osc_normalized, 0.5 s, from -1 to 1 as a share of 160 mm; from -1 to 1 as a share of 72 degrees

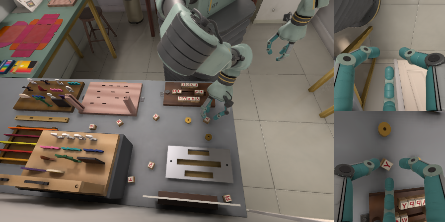R 377 -310 57, 13 -45 -88, -94 -33 3, 39, tips 0 -27 147, 24 14 147, -24 14 147. L 380 121 109, 0 0 -100, 25 97 0, 39, tips 0 27 147, 24 -13 147, -23 -14 147. Base. Camera 524 -612 640, -41 27 -87, 64 77 -7

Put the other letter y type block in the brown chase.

[0.001, -0.005, -0.031, -0.137, 0.126, 0.216, 0.45, 0.000, 0.000, 0.000, 0.000, 0.000, 0.000, 0.000, 0.000, 0.000, 0.000, 0.002, 0.000, 0.000, 0.000, 0.000, 0.46, 0.000, 0.000, 0.000, 0.000, 0.000, 0.000, 0.000, 0.000, 0.000, 0.000, 0.000, 0.000]
